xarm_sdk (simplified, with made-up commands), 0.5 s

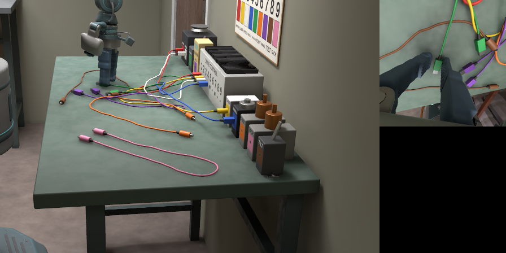R 446 -138 21, -8 -9 -99, -66 -74 12, 25. Base. Camera -40 -1741 520, 41 84 -36, 90 -43 4
arm.set_servo_cartesian([446.1, -138.4, 21.4, 173.1, 0.3, -41.5])
arm.set_gripper_position(233)
base.move(0.0, 0.0, 0.0)

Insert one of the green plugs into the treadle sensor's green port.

arm.set_servo_cartesian([446.2, -137.6, 9.8, 173.2, 0.1, -41.5])
arm.set_gripper_position(0)
base.move(0.1, 0.0, 0.0)
